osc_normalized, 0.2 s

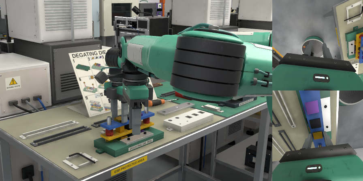R 621 126 105, -1 0 -100, -94 35 1, 40. L 452 354 180, 0 0 -100, 61 -79 0, 35. Base. Camera 74 1137 522, 42 -87 -27, -90 -43 1

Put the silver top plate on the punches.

[-0.001, -0.006, 0.030, 0.000, 0.000, 0.000, 0.16, 0.000, 0.000, 0.000, 0.000, 0.000, 0.000, 0.36, 0.000, 0.000, 0.000]
